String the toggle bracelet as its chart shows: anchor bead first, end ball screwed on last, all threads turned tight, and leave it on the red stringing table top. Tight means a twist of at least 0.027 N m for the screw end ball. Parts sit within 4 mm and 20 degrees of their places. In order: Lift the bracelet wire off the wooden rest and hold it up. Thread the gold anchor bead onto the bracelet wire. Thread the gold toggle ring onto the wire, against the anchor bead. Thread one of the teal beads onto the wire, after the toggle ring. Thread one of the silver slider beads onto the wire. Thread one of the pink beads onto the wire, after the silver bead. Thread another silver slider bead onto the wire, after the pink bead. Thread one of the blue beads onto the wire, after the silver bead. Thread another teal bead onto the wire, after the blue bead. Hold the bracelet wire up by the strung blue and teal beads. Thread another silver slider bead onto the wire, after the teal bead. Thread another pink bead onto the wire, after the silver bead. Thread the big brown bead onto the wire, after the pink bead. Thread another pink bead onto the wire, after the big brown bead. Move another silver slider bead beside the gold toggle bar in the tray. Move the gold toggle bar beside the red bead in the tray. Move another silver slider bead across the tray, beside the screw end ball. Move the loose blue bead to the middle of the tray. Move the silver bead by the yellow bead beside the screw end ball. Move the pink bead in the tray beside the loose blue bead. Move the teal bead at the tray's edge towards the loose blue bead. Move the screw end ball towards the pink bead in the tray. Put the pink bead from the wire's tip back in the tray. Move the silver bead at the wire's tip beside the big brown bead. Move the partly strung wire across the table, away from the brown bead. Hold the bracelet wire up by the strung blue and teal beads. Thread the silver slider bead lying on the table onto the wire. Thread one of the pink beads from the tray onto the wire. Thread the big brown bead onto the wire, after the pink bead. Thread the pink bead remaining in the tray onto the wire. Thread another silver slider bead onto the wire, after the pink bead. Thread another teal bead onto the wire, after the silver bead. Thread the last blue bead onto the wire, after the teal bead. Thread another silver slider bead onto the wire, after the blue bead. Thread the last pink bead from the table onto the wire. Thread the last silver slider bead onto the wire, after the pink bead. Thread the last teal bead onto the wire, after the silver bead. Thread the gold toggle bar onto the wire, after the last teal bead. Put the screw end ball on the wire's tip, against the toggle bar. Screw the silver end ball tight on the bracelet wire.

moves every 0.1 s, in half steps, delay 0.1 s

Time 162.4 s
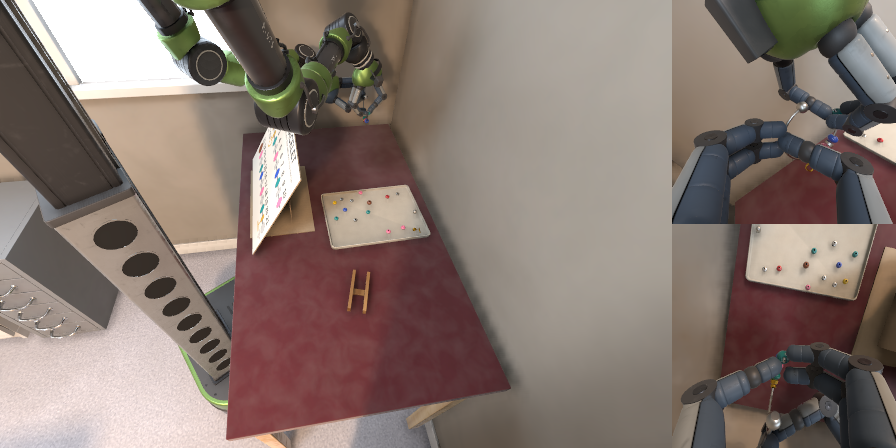C550 R526630468509598483411501455002t500489629i512511631m488506629e477578388 L524625484597514480476547415000t500503629i512494632m488493632e415585451

Rt500502499i500497498
Rt500501500i500499500
Rt500499500i500501500m500501500
Rt500498500i500502500m500503500
Rt500496500i500503500m500504500
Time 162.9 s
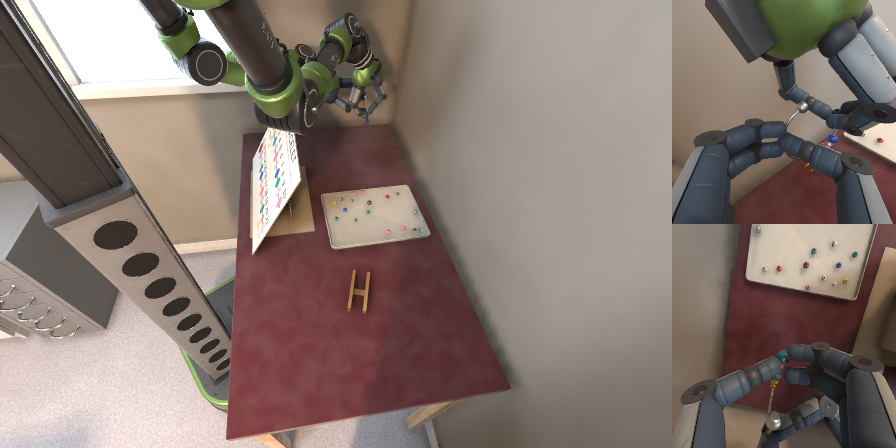C550 R526630468509598483410501455004t500489630i512512632m488506629e477578388 L524625484597514480476547415000t500503629i512494632m488493632e415585451

Rt500495500i500505500m500506501
Rt500494500i500505499m500508501
Rm500507501
hold
Rm500503500
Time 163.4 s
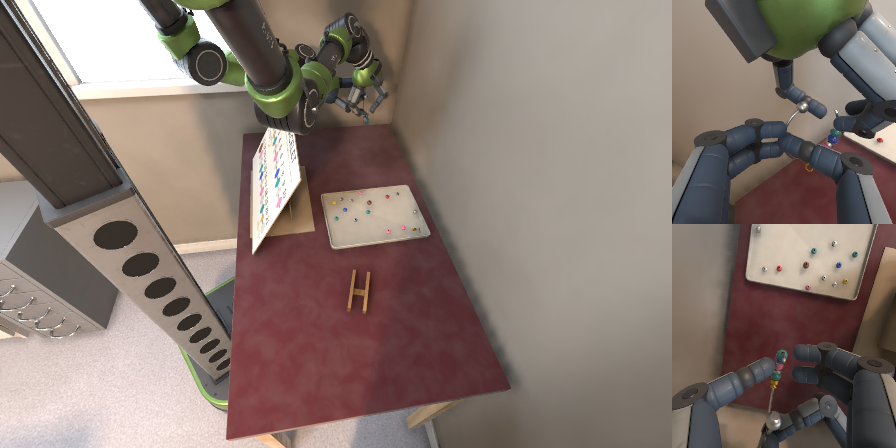C550 R526630468509598483410501455017t500482629i512517631m488515630e477578388 L524625484597514480476547415000t500503629i512494632m488493632e415585451

hold
R499496497m500501500
R498490499
R497482501
R497474497502502501500
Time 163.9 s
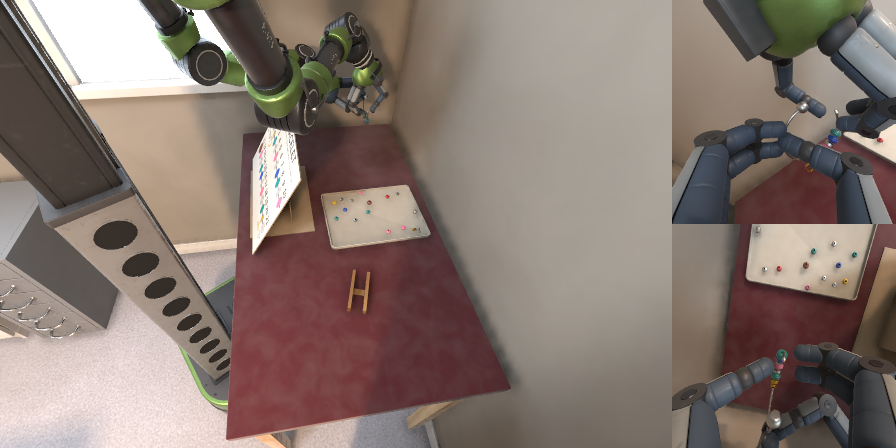C550 R525629468509598483411501455019t500481630i512518631m488517630e477578388 L524625484597514480476547415000t500503629i512494632m488493632e415585451

R502470473505508498500t500503499i500498500m500499500
R505472442510516497500t500501500i500499500m500500501
R505484406511520498500t500502499i500498499m500499500
R500498380511520498500t500500501i500499500m500499500
R492514367511518500500
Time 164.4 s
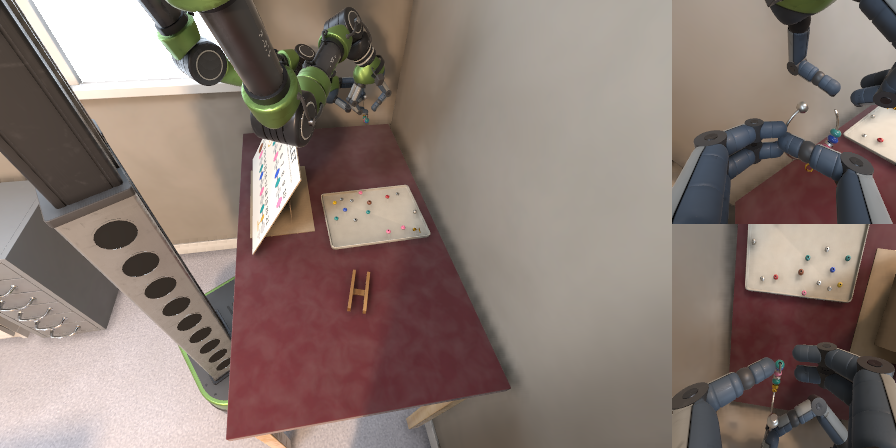C550 R526625461509599487408504462017t500483629i512516630m488517631e476581382 L524625484597514480476547415000t500503629i512494632m488493632e415585451

R485526364511518500500
R476536365508516501500
R471544367508516501500
R467550370507516503500
R467554372507516503500
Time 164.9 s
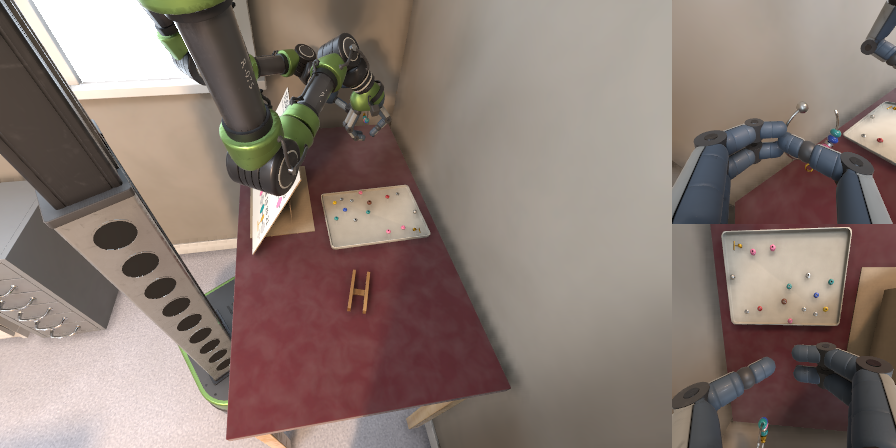C550 R523631436508599493404506473016t500483630i512516630m488516630e469589358 L524625484597514480476547415000t500503629i512494632m488493632e415585451

R469556373507516505500
R471556374507516505500
R476556371506516507500
R483552374506518507500
R491542394506518507500
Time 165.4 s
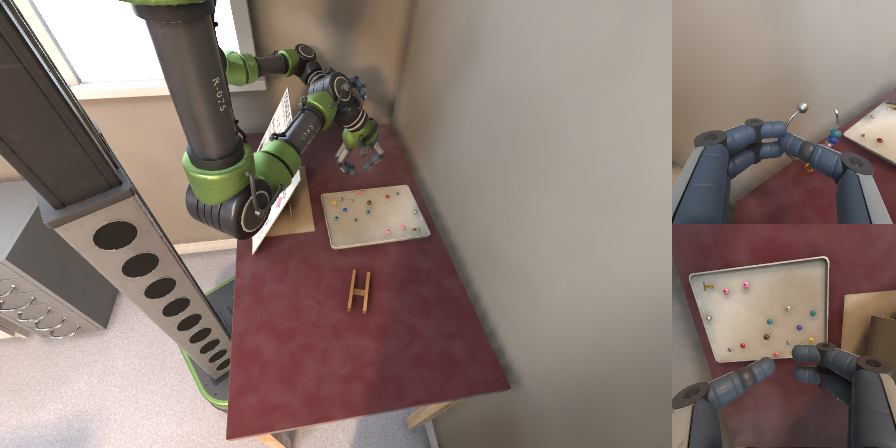C550 R517641412504600497401504484016t500483630i512516630m488516630e459590336 L524625484597514480476547415000t500503629i512494632m488493632e415585451

R496530419506518507500
R499516452504512506500
hold
hold
hold
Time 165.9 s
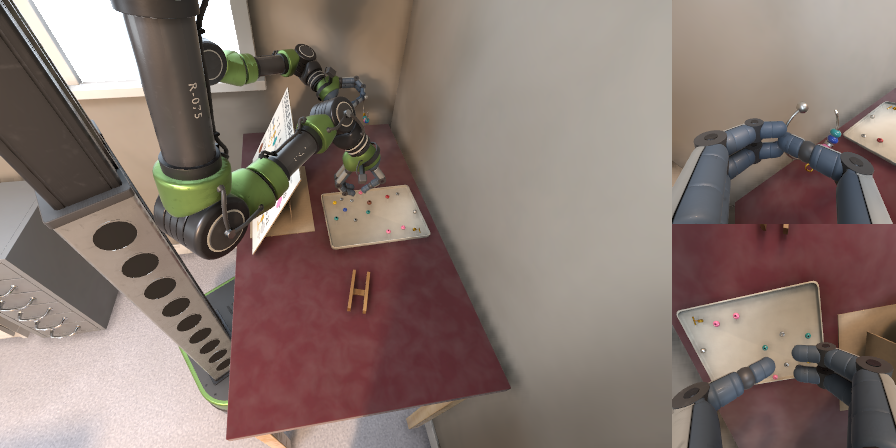C550 R517646399500600500400500492016t500483630i512516630m488516630e452589326 L524625484597514480476547415000t500503629i512494632m488493632e415585451

hold
hold
L503490497
L510482497
L518466498
